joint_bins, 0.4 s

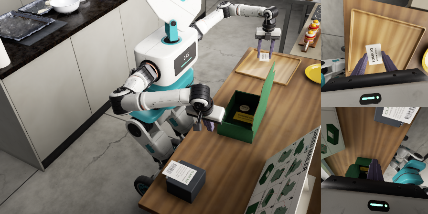R joints 132 61 -115 80 -48 100 -73, 448 -332 1020, -4 42 -91, -100 -9 0, 0. L joints 131 83 -120 100 -84 100 -53, 386 486 888, 0 0 -100, 94 35 0, 53. Torso joints 240. Base. Camera 833 -1143 1869, -47 61 -63, 83 55 -8

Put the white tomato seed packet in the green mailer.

128 128 128 128 128 128 128 0 123 110 138 149 143 125 159 100 128 128 128 128
